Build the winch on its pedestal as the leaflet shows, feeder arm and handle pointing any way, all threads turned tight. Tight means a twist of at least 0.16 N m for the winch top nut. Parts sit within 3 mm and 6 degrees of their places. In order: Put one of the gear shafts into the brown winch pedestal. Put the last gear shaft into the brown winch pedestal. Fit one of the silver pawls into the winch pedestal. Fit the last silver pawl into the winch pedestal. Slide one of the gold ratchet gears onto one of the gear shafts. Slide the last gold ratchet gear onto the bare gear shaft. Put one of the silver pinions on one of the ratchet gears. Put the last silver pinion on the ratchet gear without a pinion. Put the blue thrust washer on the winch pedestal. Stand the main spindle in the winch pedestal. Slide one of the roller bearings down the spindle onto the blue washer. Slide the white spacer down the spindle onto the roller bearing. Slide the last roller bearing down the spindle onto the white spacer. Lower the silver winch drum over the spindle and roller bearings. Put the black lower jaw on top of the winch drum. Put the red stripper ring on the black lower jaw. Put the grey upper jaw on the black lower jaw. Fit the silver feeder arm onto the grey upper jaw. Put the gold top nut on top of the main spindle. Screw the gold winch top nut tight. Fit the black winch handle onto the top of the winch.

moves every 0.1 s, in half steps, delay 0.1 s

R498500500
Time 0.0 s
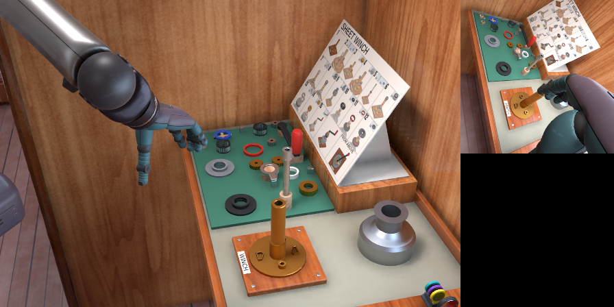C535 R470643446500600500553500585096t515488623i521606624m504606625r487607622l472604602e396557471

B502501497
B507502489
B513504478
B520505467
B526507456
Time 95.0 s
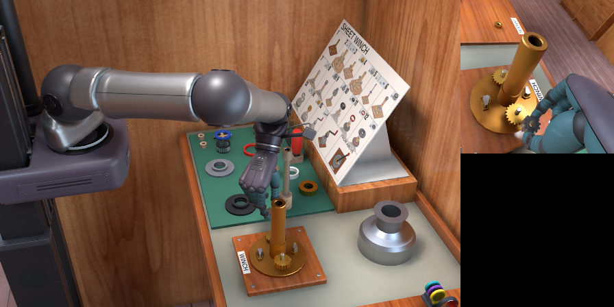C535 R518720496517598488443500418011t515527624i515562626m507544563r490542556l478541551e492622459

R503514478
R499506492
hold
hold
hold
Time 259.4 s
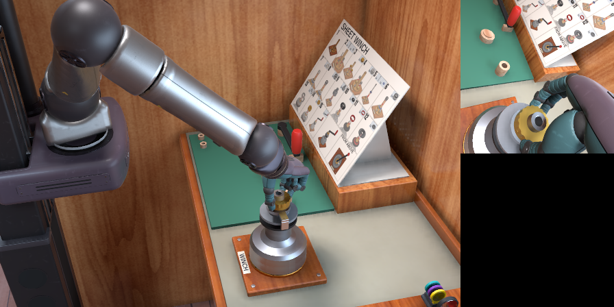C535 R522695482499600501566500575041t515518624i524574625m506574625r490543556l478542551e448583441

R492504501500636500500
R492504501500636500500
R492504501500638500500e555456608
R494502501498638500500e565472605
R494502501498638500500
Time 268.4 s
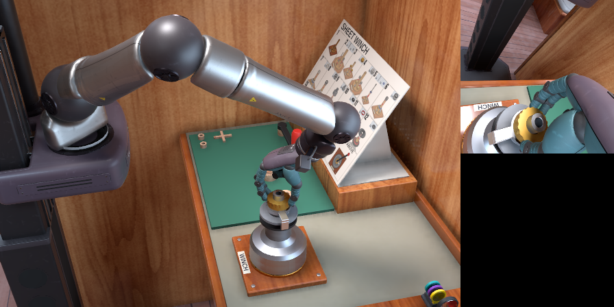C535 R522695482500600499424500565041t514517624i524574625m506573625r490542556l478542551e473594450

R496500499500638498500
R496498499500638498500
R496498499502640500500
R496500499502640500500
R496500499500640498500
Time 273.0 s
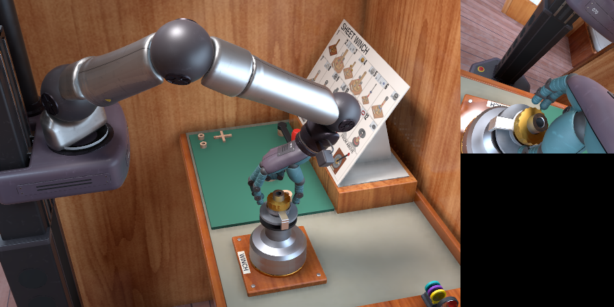C535 R521695482500600500400500499060t515510624i524584625m507584625r490541564l478540557e481598457

R498498502498376500500
R498498502500370500500r500499501e499474526
R498498502500366500500r500499501l500500501
R498498500500366500500
R498498500498366500500l500499501
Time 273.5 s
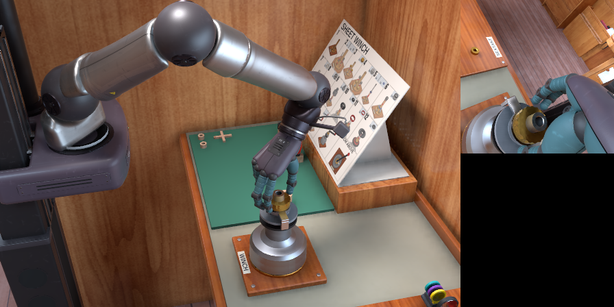C535 R521695482500600501444501417060t515510624i524584625m507584625r490540566l479540559e480591462

R498498500498366500500
R500498502498366500500e446454483
R498498502500366500500
R498498502500366500500
R496498499500366500500e415460457
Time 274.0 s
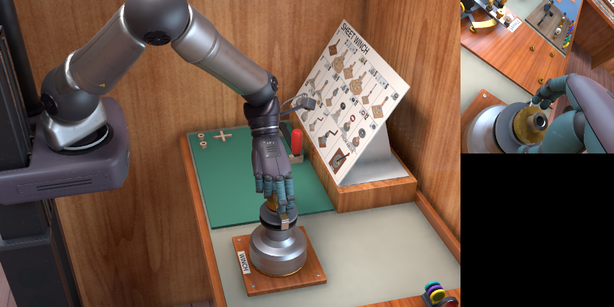C535 R522695482500600500540500408060t515510624i524584625m507584625r490540566l479539560e468581459

R496498501500366498500
R496498499500366498500e406476446
R496498499500366498500
R496498498500366500500e422486462
R496498498500366500500
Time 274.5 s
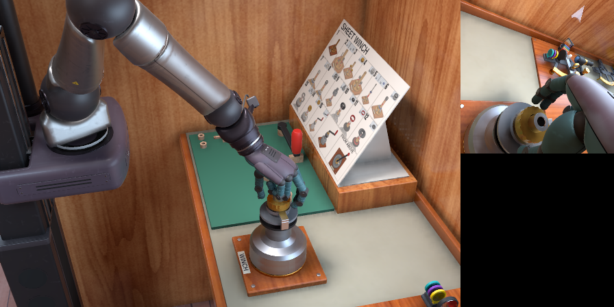C535 R522695482500600499597500475060t515510624i524584625m507584625r490540566l479539560e453576451

R500498498502366498500
R502496498502366498500
R501496496502366498500
R499498494502366500500
R497500494502366502500
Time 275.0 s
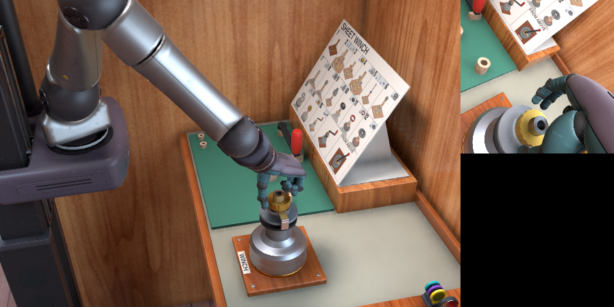C535 R522695483501600500565500576060t515510624i524584625m507584625r490540566l479539560e451575452

R497500494500366502500
R499500494500366502500
R501500496500368502500
R502500498500368502500e582556519
R502498498500366500500
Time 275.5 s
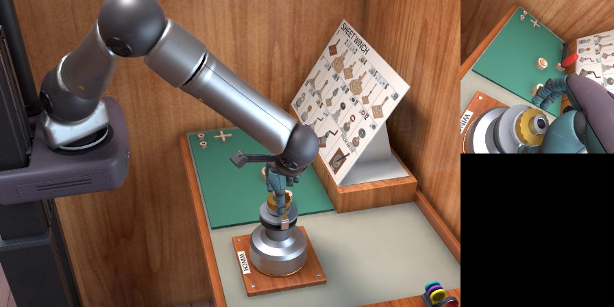C535 R521695482500600500471500596060t515510624i524584625m507584625r490540566l479539560e466586451

R502498500500366500500
R502498500500370500500
R502498502498380502500
R502498502498400502500
R502498502498426500500t500505500i500495500m500495500
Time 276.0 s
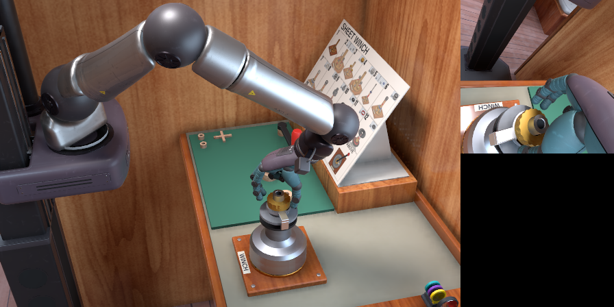C535 R521695482500600500406500534060t515510624i524584625m507584625r490540566l479539560e479592459

R502498502500456500500
Ri500495500m500495500
Rt500504500i500495500m500495500
Rt500504500i500495500m500495500
Rt500499500i500495500m500495500
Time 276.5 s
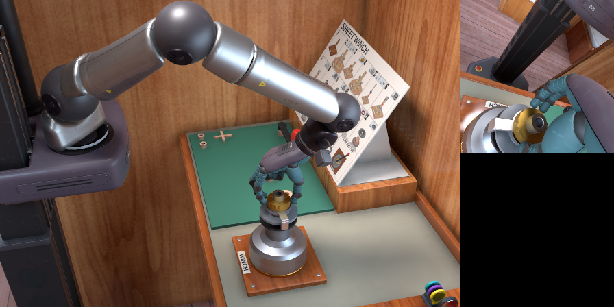C535 R521695482500600500401500515046t515515625i524576625m507576625r490540566l479539560e481593462

Ri500495500m500495500
Rt500506499i500498499m500498499
Rt501518497i499493498m499493497r500500497l500501498
R500500500t502528494i498488497m499489496l501500497
Rt502528493i498486497m499487496r500500497l501501497
Rt502528493i498484497m500485496r500500497l501501497
Rr500500497
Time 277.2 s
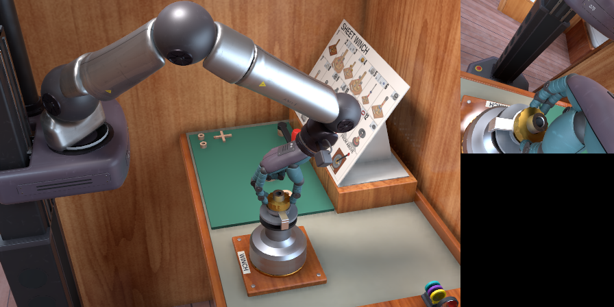C535 R522695482500600500401500515041t515517624i524574625m506574625r490540563l479540556e481593462

Rr500500497l500500498
Rm500486496r500500497l500500498
hold
Rt502529493r500501497l500501498
R498500500500514500500
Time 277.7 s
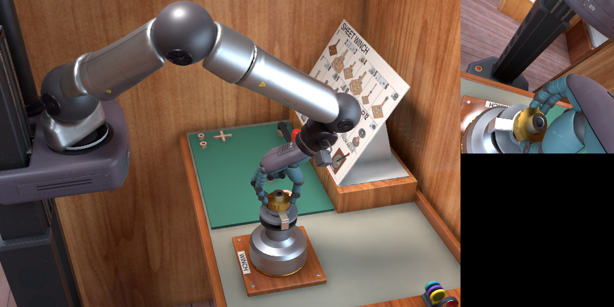C535 R521695482500600500401500515041t515517624i524573625m506573625r490540558l479540553e481593462

R498500502500538500500
R498500502500570500500r499501499l500501499
R498500500500602498500
R498500500500624498500
R498500500500636500500t503529493r500502499
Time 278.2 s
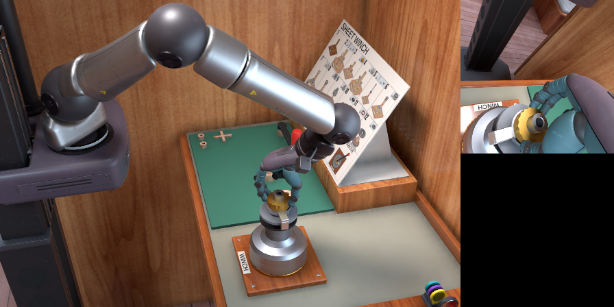C535 R521695482500600500423500564041t514517624i524573625m506573625r490542556l478542551e475591456

R498500500500640500500
R498500500500640500500
R498500500500642498500
R498500500500642498500
R498498500500642498500
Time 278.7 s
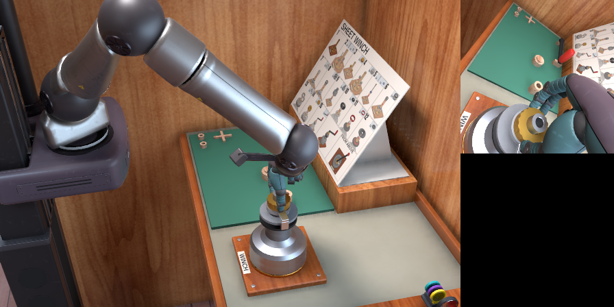C535 R522695482500600500517500599041t514517624i524573625m506573625r490543556l478542551e459581450

R496498499500642500500
R496500499500642500500
R496500499500642500500
R494500499498640500500
R494500499498640500500e490524465
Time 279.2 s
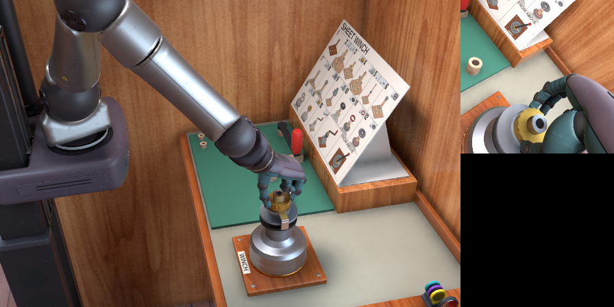C535 R522695482500600500594500533041t514517624i524572625m506573625r490543556l478542551e447574450

R494500499498640500500
R494500499500640500500e562528506
R494500501500640500500
R494500501498640500500e599528549
R494500503498640502500
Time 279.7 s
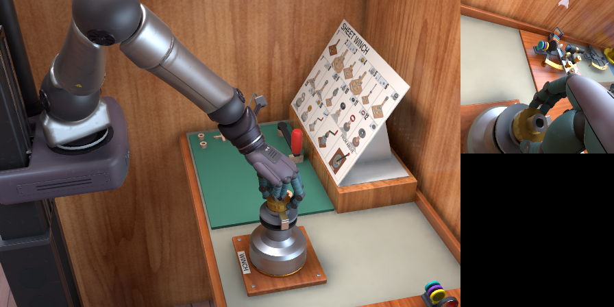C535 R522695482500600501582500443041t514517624i524573625m506573625r490543556l478542551e454578450

R494500503498640502500
R496500503500642502500e589548542
R496500503500642502500
R496500503500640502500
R496500503500640502500
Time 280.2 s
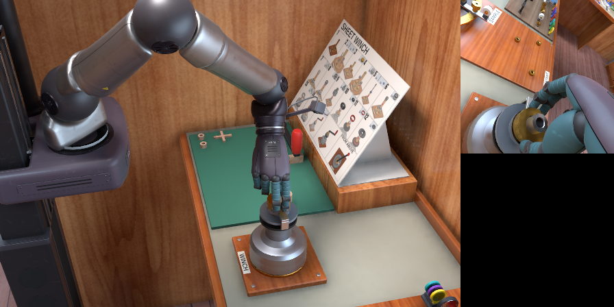C535 R522695481501600500480500402041t515517624i524573625m506573625r490543556l478542551e476588460

R496500503500628500500e538550501
R498500504500608500500
R498500504502588500500
R498500504502576500500
R498500502502570500500
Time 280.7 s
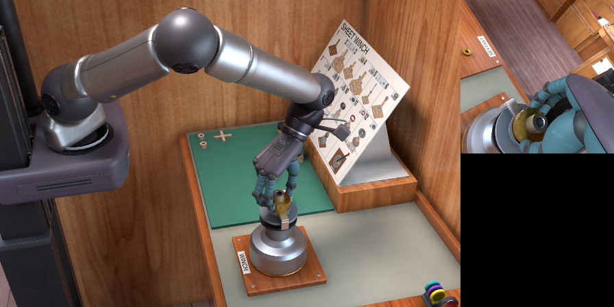C535 R521695482500600500416500446041t515517624i524573625m506573625r490543556l478542551e482596459

R498500502500568500500
R498500502500568500500
R498500502500566500500t506529493
R498500502500558498500
R498500502500546498500t510528493
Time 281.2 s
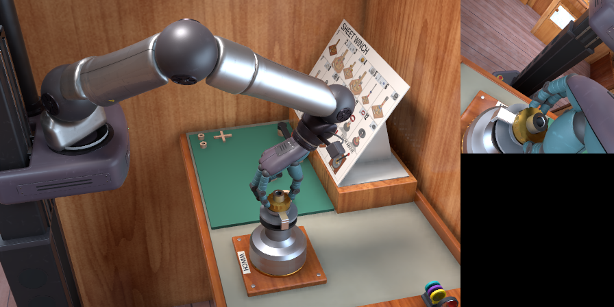C535 R521695482500600499400500492040t510518624i525573625m506573625r490543556l478542551e481599456

R498498500500532498500
R498498500502518500500
Rt512529493
hold
hold
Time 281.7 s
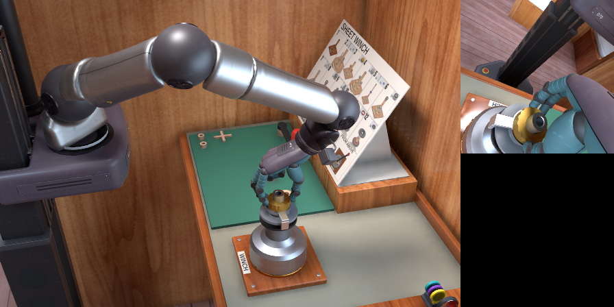C535 R521695482500600500400500505041t510517624i524573625m507573625r490543556l478542551e480599454

Rt506515498i498492498m500493498
Rt499500500i500499500m500499500
Rt500498500i500502500m500502500
Rt501496500i500504500m500504500
Rt503492500i500511500m500510500r500499502l500499501
Rt504493500i499509500r500496503l500500503
Rt503497500i499505500m500505500r500499505l500499503
Rt502501500r500499503l501497504
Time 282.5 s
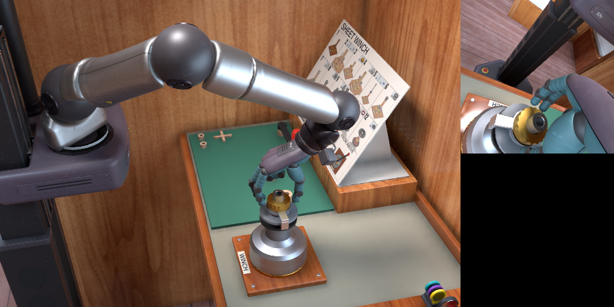C535 R521695482500600500400500506060t513509624i524583626m507583625r490541558l478541553e480599454

R498492500r500501505l501498505
R498476500t501501500l500500503
R498458502r500501503l500500503
R498442502r500500502
R498440502
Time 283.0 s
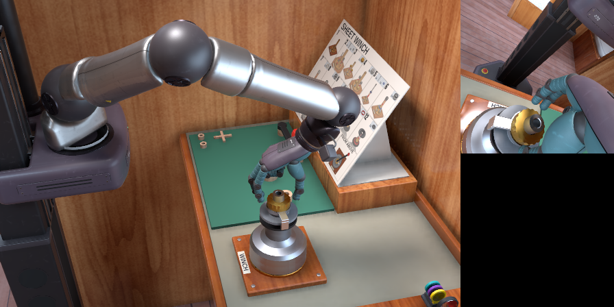C535 R521691482500600500400500506058t514510624i524583626m507583625r490541564l478539559e478596455

R498446500r500499501
R498462500r500499501
hold
hold
hold
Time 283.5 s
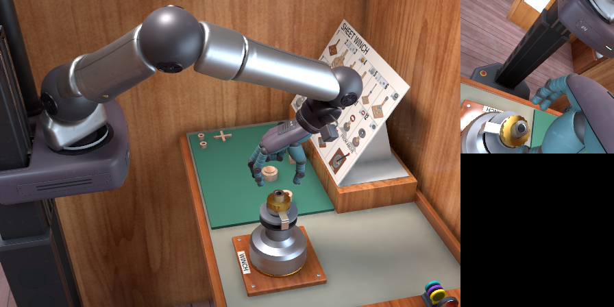C535 R521682482500600500400500506058t514510624i524583626m507583625r490540566l478539559e476593455

hold
Ri500501500m500499500
Rt500495501i498507501m499488496
Rt500487501i495515500m498470480
Rt501481499i494518498m499465462
Rt501484498i494514497m501476460
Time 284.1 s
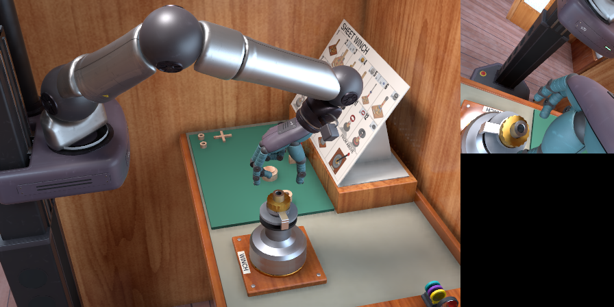C535 R522682482500600500400500506063t515497625i519598626m505553604r490540566l478539559e476593455

hold
Rt500496499m501497490
Rm500499494
hold
hold
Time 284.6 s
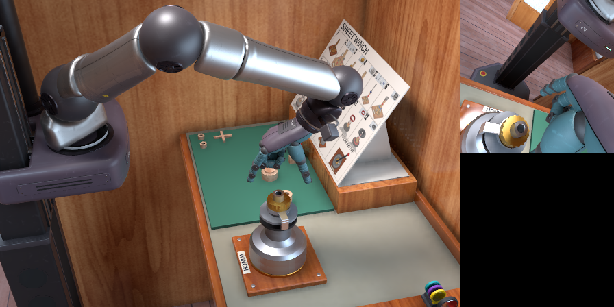C535 R522682482500600500400500506071t515488623i516606623m506543576r490540566l478539559e476593455

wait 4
Re500488514
Re502474533
Re504466547
Re505464555
Re505466557
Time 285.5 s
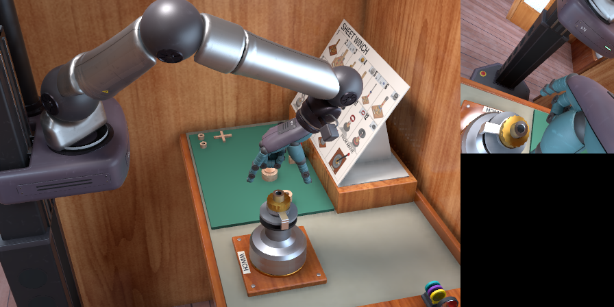C535 R521682482500600500400500506071t515488623i516606623m506543575r490540566l478539559e477588462

Rt500502501i500498501e505468559
R499500506500490500500t500516501i500481502
R502502516500474498500t500511501i500482502e508502513
R504508531502452498500t500512500i499487500e516516504
R508512545504430501500i499490499e520516515
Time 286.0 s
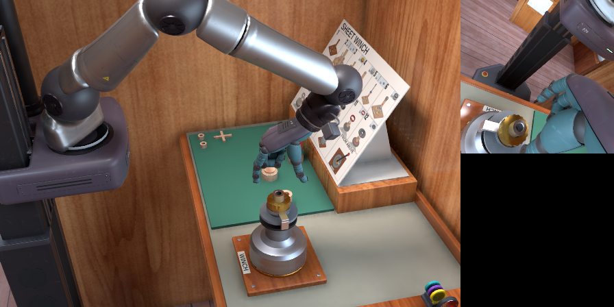C535 R522682483500600500400500501054t515498624i516590626m506543575r490540566l478539559e478584470

R511514556504416501500i500489500e526512534
R513514560504410502500t500504498i500495500
R512514562504408502500t500511500i500495500
R511514560504408502500t500513500
R512514562504408502500t500503500i500495500m500500499e514496550
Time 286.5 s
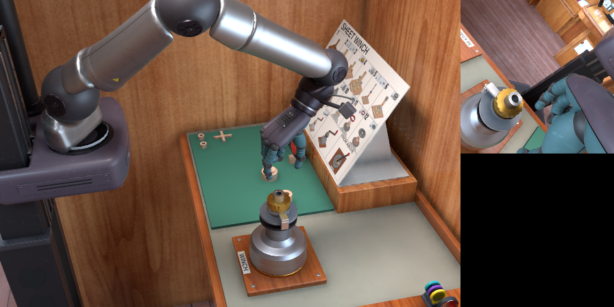C535 R525686496497600503421500439034t515511624i515577625m506543575r490540566l478539559e483586477

R513514560502408502500t501510499i502486498m500500497r500500498l501500498e510492552
R512514562501408504500t500501500i500498500m500501500r499500500l501500500
R513514560501408504500t501513498i501491498m500501499r500500499l500500499
R513514560501408504500t500499500i499507501m500500502r500500501l500500501
R513514560499408504500m500500501
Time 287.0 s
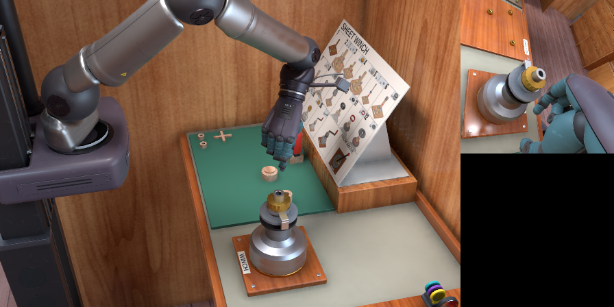C535 R528689509492600501478500402018t516523623i516567624m506544573r490540565l479539559e485585486

R512514562499408504500t499495501
R512514562499408504500
R512516562499408504500
R510516562498408504500
R510516562498408504500
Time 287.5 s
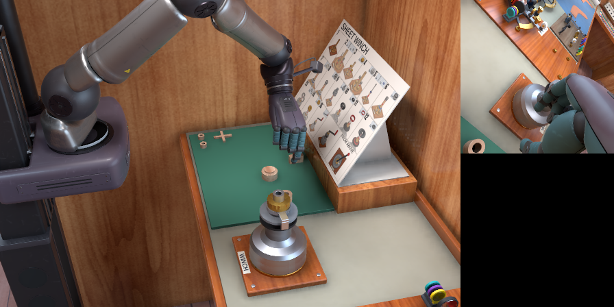C535 R531693522490599495546500411026t515518624i515575625m506544574r490540566l479539559e485584491

R510514562498408502500
R510514562498408502500
R511514560496408501500
R511514560496408501500e502504488
R511514560496408501500e504508484
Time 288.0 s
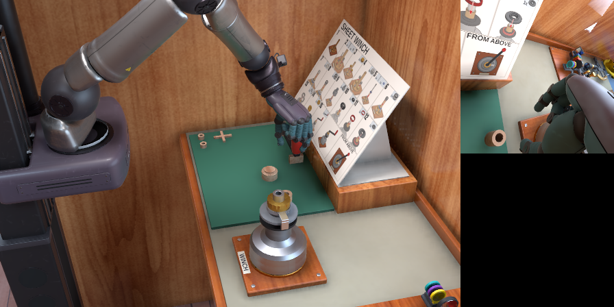C535 R534696535494599486592500461027t515518624i515575625m506544574r490540566l479539559e484584492

R509516560496408499500e505510480
R509516558496408499500e505510480
R509516558498408500500e507512479
R509514558498408500500e509514479
R511514558498408498500e510516483
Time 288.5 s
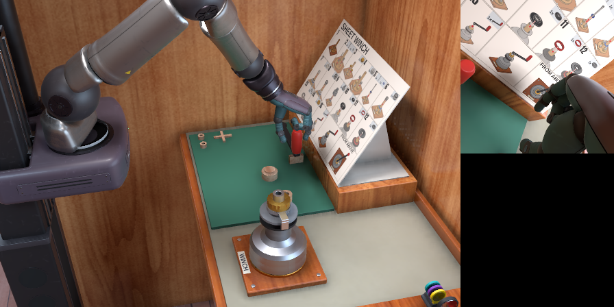C535 R536700549505598482596501530027t515518624i515575625m506544574r490540566l479539559e486586488

R511514556499408496500e511516491
R511516556499408496500e509512509
R511516556498408498500e502496547
R511514554499412496500e489476599
R514508552501418494500e484472627
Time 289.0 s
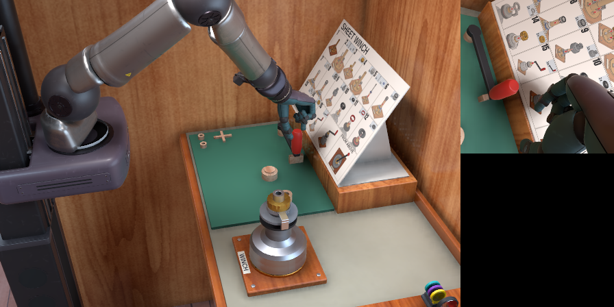C535 R539704561517598487554501584027t515518624i515575625m506544574r490540566l479539559e487586495

R512504550501422494500
R510506548501422496500
R507512543500422498500
R506512535500434498500
R503508527500450498500
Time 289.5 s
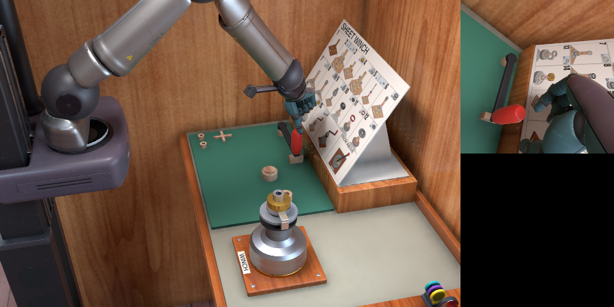C535 R542706573525597500498500600027t515518624i515575625m506544574r490540566l479539559e487588513

R500504514500472498500
R499500506
R500498500500496500500
R500498498
hold
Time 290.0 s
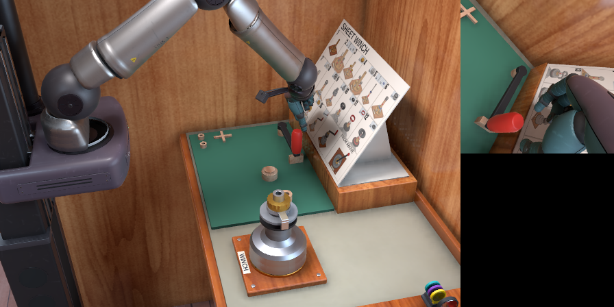C535 R543707576526597504481501598027t515518624i515575625m506544574r490540566l479539559e489591515

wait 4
R499498496
hold
hold
hold
R490512499
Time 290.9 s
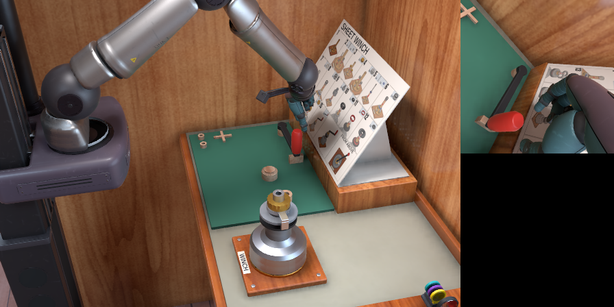C535 R543707576526597504481501598027t515518624i515575625m506544574r490540566l479539559e489591515

R484524498
R484534498
R488532498
R492528499
R494526499
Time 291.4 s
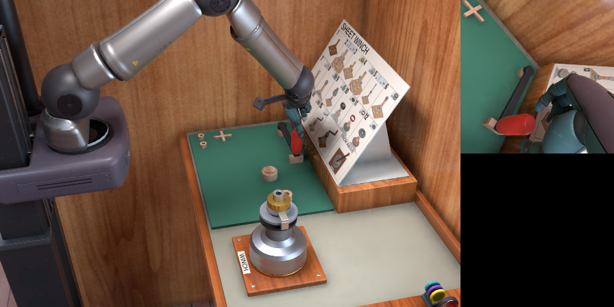C535 R541713576525597504481501598027t515518624i515575625m506544574r490540566l479539559e491594514

R496524498
R498522498
R498514498
Re503508504
hold
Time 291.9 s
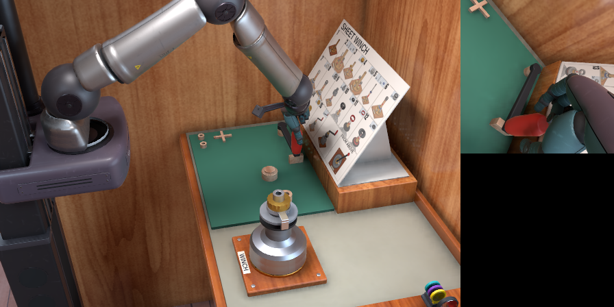C535 R540718576525597504481501598027t515518624i515575625m506544574r490540566l479539559e493597513

Rt500506500i500495500
hold
Rt500505500i500495500
Rt500504500i500495500
Rt500504500i500495500
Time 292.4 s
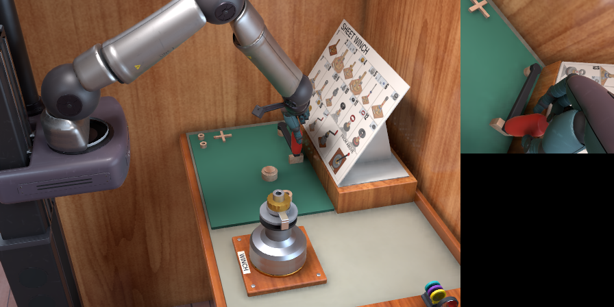C535 R540718576525597504481501598017t515524624i515569626m506543574r490540566l479539559e493597514

Rt500504500i500495500
Rt500501500i500498500
Rt501507498i501492498m500500499r500500499l500500499
Rt501513497i502486496m500500497r500500497l501500497
Rt501517495i502483494m500500497
Ri502484495m500500497r500500497l501501497
Rt501518495i502483495m500500497r500500497l501501497
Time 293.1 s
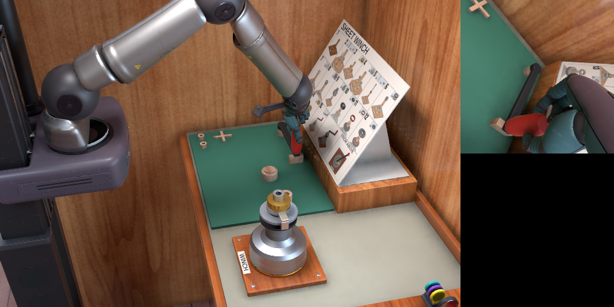C535 R540718576525597504481501598013t515526624i515566625m506544571r490540563l479539557e493597514

R498498498m500500497
Rm500500497r500500497l500500498
hold
Rm500500497r500501497l500500498
hold
R498486498m500500497l500501499
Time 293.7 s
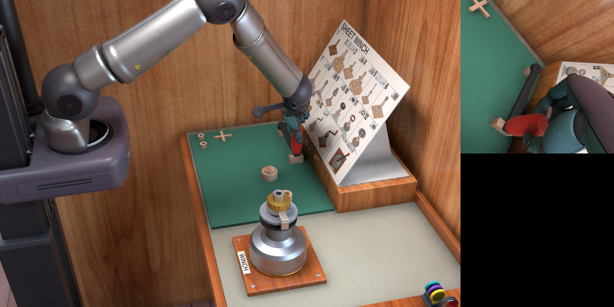C535 R540718576526597504481501598013t515527624i515566625m506544566r490541558l479540553e493597513

R498464498m500501498r500501499l500501499
R499444494
R498434488
R495434475t502517496m500501499r499501499l500501499e469452492
R493436459e468452484
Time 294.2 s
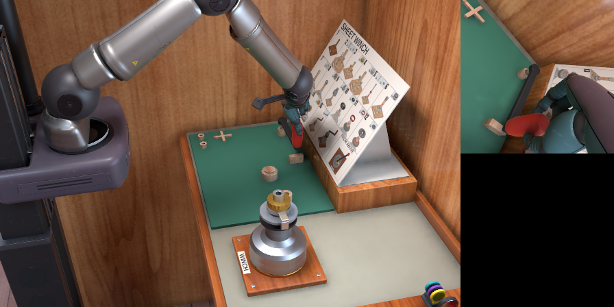C535 R540709575526597504481501598014t514527624i515566625m506545563r490542557l479541551e488590513

R491438440e467452472
R490440420e467450460
R486440401e462450449
R485442383e459450442
R484442371502500500500e455452440
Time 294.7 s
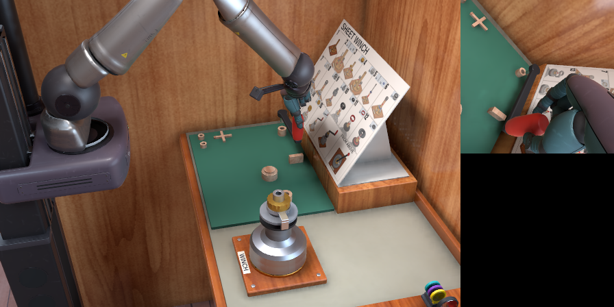C535 R539697562526597504481501598014t515527624i515566625m506545563r490542556l478542551e482581506

R483444363502502500500
R482446357
R480448354500504502500
R480450354502506502500
R480450354502508502500
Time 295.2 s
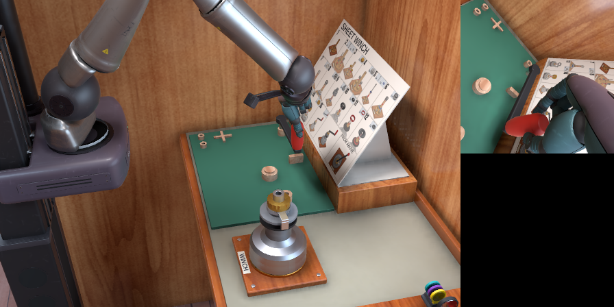C535 R535684530526596505483500598014t515527624i515566625m506545563r490542556l478542551e469569491

R482450355502510500500e456476462
R480450352502510500500
R480452354502510500500
R480454354502510500500
R478456352502510500500
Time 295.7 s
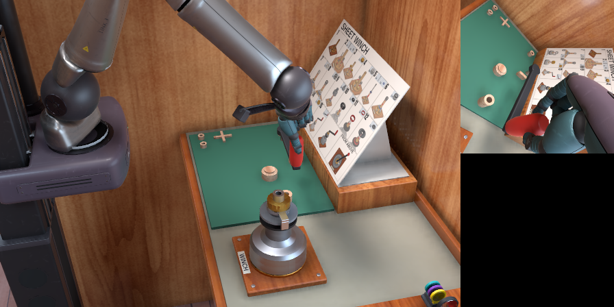C535 R531674498526596505490498599014t515527624i515566625m506545563r490542556l478542551e460565482

R476458354502510500500
R476462354500508502500
R475466360500506502500
R475480366500504502500
R475498378500504500500e510522457
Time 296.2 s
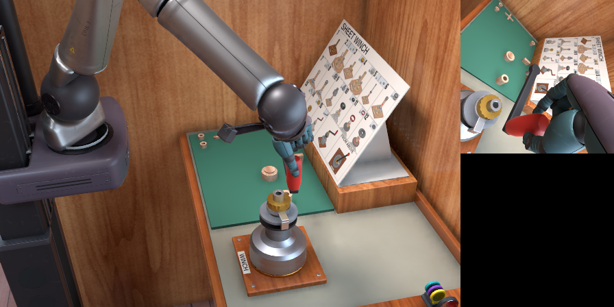C535 R527666467526597504496497600014t515527624i515566625m506545563r490542556l478542551e457566473

R477508396e513524459
R480506417500502500500e510522467
R484502437
R487502456500502500500
R489502472
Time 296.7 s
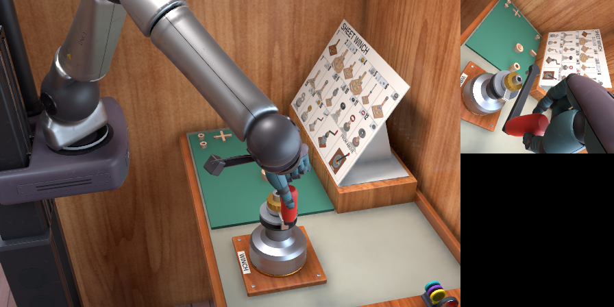C535 R523667447526597504497497600014t515527624i515566625m506545563r490542556l478542551e458570466

R494502485
R497502494
hold
hold
R496498501
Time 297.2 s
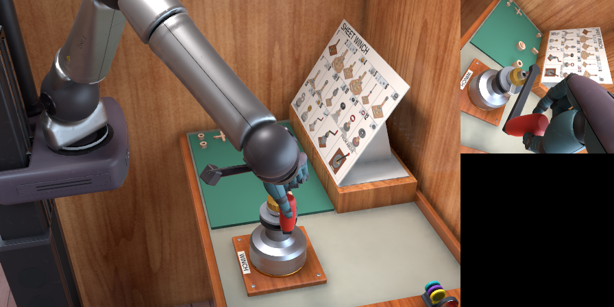C535 R522668444526597503498497600014t515527624i515566625m506545563r490542556l478542551e459571465

hold
hold
hold
hold
R498498504
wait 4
